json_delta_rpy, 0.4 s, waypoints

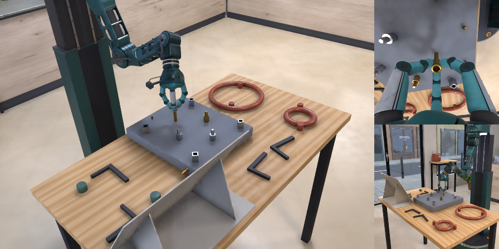R 491 -2 119, 0 1 -100, -70 71 0, 15, tips 0 -16 151, 13 8 151, -13 8 150. Base. Camera 1317 -761 809, -58 58 -57, 73 68 -5

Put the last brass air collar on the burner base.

{"arm": {"position": {"x": 0.6, "y": 0.1, "z": -14.3}, "rotation": {"roll": 0.1, "pitch": -0.1, "yaw": 0.0}, "grip": 0.00, "thumb": {"thumb_x": 0.0, "thumb_y": 22.0, "thumb_z": -13.0}, "index": {"index_x": -28.5, "index_y": -16.5, "index_z": -21.4}, "middle": {"middle_x": 27.5, "middle_y": -16.0, "middle_z": -20.5}}, "base": {"forward": 0.1, "left": 0.0, "turn_left": 0.0}}
